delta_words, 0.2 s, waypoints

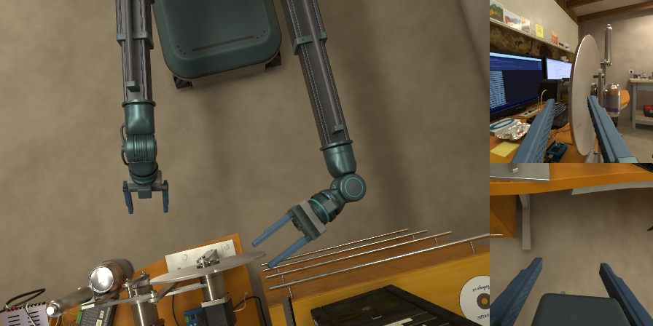R -259 1216 26, -9 82 -56, -99 -14 -4, 80. L 42 974 -72, -79 -19 -58, -58 -8 81, 44. Camera 1207, 0 99 12, 100 0 0

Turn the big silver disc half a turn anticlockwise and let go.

R right 0 tipaway 0 L left 19 up 66 near 8 tipnear 4 tipleft 18
